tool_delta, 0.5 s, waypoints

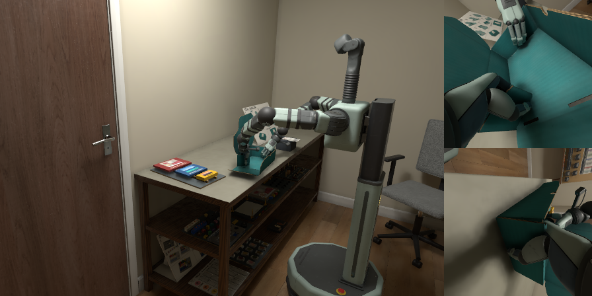R 292 615 1870, -43 84 32, -44 11 -89, 7, tips 13 31 104, 17 48 103, 4 52 103, -10 50 101. L 159 615 1720, 0 100 1, -18 1 -98, 0, tips 16 -23 103, 17 -37 103, 4 -34 102, -9 -33 98. Base. Camera 1413, 1 29 96, 100 -2 0

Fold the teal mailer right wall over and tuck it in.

R506500503499499499494t503519492i500495498m500500500r500500500 L499500501499501500580t497540496i503442496m499450501r495459505 B500500500
